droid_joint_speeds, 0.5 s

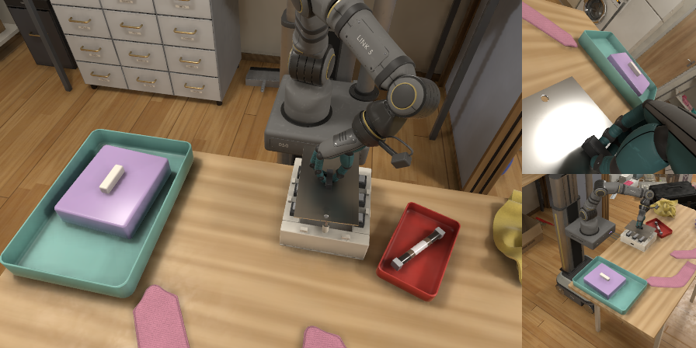R joints 12 21 50 92 -46 97 126, 442 91 128, 0 0 -100, 11 -99 0, 7, tips 13 29 104, 17 50 105, 3 49 105. Torso joints 408. Base. Camera 941 78 689, -64 -16 -75, -23 97 -1

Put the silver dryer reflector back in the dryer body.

[0.00, 0.00, 0.00, 0.03, 0.01, -0.02, 0.02, 1.00, 0.000, 0.000, 0.000, 0.000, 0.000, 0.000, 0.000, 0.000, 0.000, 0.000, 0.000, 0.000, 0.000]
